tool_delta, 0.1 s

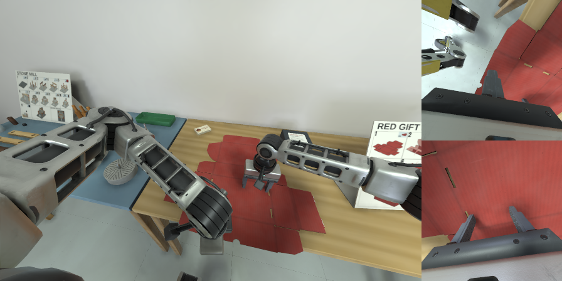R 172 486 301, 0 100 0, -98 0 20, 75. L 7 450 139, 4 99 16, 0 -16 99, 0. Base. Camera 1260, 0 64 76, 100 0 0

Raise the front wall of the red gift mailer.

R500499507500500500501 L489463529489500522501 B500500500
